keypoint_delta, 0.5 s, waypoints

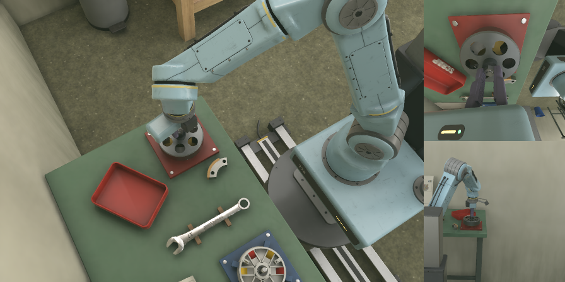R -66 787 371, 0 100 0, 75 0 66, 16. Camera 1692, 0 92 39, 100 -1 0

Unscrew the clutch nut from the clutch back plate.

R505500495476500523523500479
